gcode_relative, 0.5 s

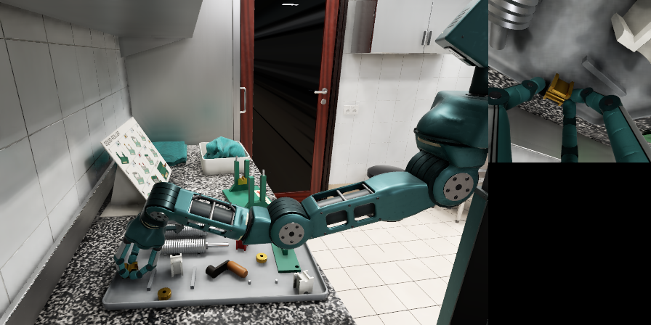R 768 97 868, 39 16 -91, -37 93 0, 28, tips 0 -46 153, 9 5 153, -9 5 153. Base. Camera 417 651 1358, 13 -93 -33, -99 -14 1

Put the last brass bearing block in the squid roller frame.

G91 G1 X1.3 Y0.1 Z-3.6 A0.0 B0.0 C0.0 S26.1
M100 (thumb) 0.0 7.6 0.0
